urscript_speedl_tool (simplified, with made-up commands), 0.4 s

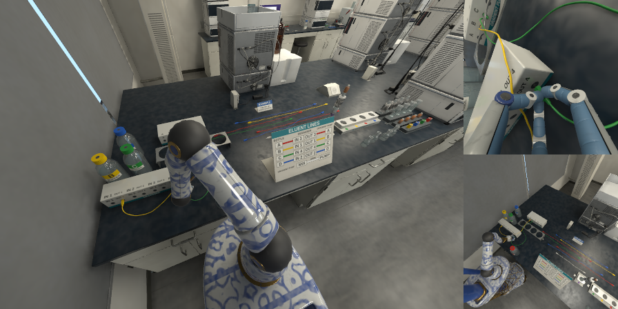R -265 745 432, -27 73 63, 29 69 -67, 0, tips 0 -3 138, 10 3 142, -11 2 143. Base. Camera 795, 0 75 66, 100 0 0

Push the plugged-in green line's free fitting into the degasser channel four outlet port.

speedl(in_tool([0.003, -0.018, 0.017, 0.01, 0.02, 0.01]), a=5)
rq_move(223)
set_thumb([0.000, 0.000, 0.000])
set_index([0.000, 0.000, 0.000])
set_middle([0.000, 0.000, 0.000])
set_base([0.000, 0.000, 0.000])
